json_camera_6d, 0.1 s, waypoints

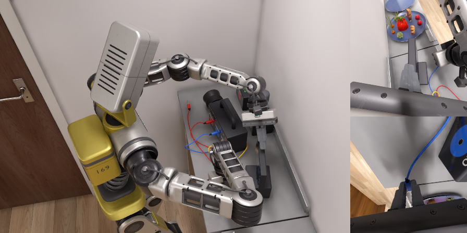R 191 302 1378, 15 90 41, 97 -21 11, 12. L 302 100 1297, 16 98 10, -88 9 46, 0. Base. Camera 2186, -8 -64 -77
{"right": {"position": [0.191, 0.302, 1.378], "rotation": [-0.189, -0.380, 0.905, 0.970, -0.213, 0.113], "gripper": 0.012}, "left": {"position": [0.302, 0.100, 1.297], "rotation": [-0.446, 0.163, -0.880, -0.881, 0.093, 0.464], "gripper": 0.000}, "base": [0.000, 0.000, 0.000]}

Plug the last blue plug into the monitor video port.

{"right": {"position": [0.185, 0.270, 1.386], "rotation": [-0.628, -0.135, 0.766, 0.731, -0.441, 0.521], "gripper": 0.000}, "left": {"position": [0.301, 0.099, 1.298], "rotation": [-0.456, 0.159, -0.875, -0.876, 0.096, 0.474], "gripper": 0.000}, "base": [0.000, 0.000, 0.000]}
